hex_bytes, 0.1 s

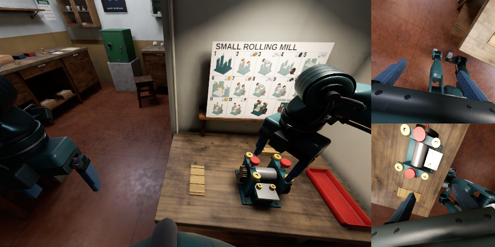R 228 303 222, 0 100 0, 48 0 -88, 79. L -251 283 146, 0 100 0, 99 0 12, 110. Base. Camera 553, 0 61 79, 100 0 0

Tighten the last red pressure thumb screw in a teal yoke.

done
